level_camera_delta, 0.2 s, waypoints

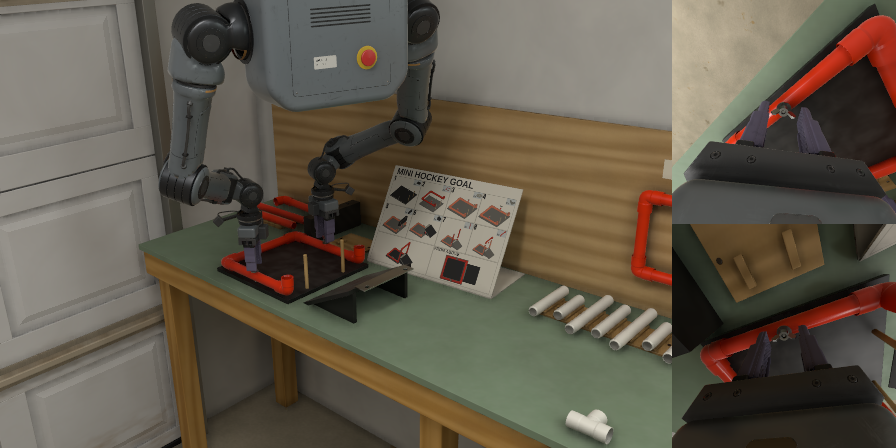R -66 807 2019, 0 100 0, 56 0 -83, 41. L -263 806 1828, 0 100 0, 15 0 99, 41. Base. Camera 873, -1 36 93, 100 4 0

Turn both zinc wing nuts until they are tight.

R500500500500404500500 L499499500501405500500 B500500500
